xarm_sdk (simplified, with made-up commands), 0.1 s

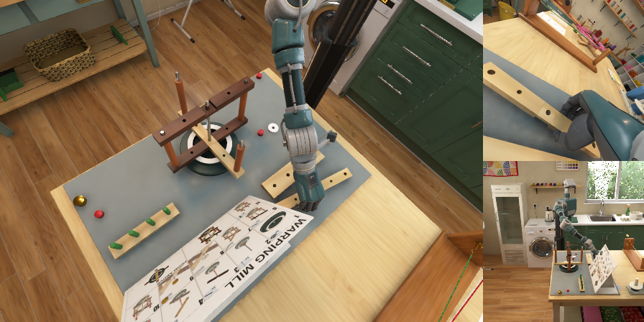R 675 -172 28, 0 0 -100, 82 57 0, 27, tips 16 26 124, 21 67 125, 4 68 125, -13 67 122, -28 65 110. Base. Camera 909 -408 726, -42 3 -91, -10 99 9
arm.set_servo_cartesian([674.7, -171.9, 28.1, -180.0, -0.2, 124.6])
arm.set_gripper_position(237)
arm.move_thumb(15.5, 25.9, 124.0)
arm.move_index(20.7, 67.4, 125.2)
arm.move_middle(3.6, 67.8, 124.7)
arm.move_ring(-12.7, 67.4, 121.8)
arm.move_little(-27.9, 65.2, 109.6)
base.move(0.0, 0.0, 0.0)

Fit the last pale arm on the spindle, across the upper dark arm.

arm.set_servo_cartesian([674.9, -171.7, 41.9, -180.0, -0.2, 124.3])
arm.set_gripper_position(103)
arm.move_thumb(17.5, 48.9, 116.9)
arm.move_index(20.3, 54.3, 121.8)
arm.move_middle(3.8, 62.4, 123.1)
arm.move_ring(-12.6, 63.5, 120.9)
arm.move_little(-27.9, 65.0, 109.6)
base.move(0.0, 0.1, 0.0)
